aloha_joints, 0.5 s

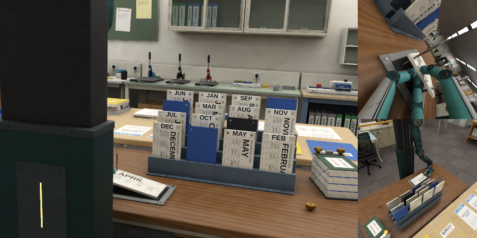R joints -76 6 42 -58 -90 -148, 253 31 37, 24 -96 -15, -85 -28 44, 1, tips 0 -6 152, 13 7 152, -5 3 151. Torso joints 765. Base. Camera -815 -430 461, 96 21 -19, 23 -97 4
[-1.328, 0.099, 0.736, -1.007, -1.575, -2.587, 0.01, 0.000, -0.006, 0.152, 0.013, 0.007, 0.152, -0.005, 0.003, 0.151, 0.765, 0.000, 0.000, 0.000]

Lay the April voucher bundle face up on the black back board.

[-1.317, -0.016, 0.996, -0.987, -1.554, -2.607, 0.15, 0.000, 0.016, 0.138, -0.015, -0.009, 0.132, 0.020, -0.012, 0.129, 0.765, 0.000, 0.000, 0.000]
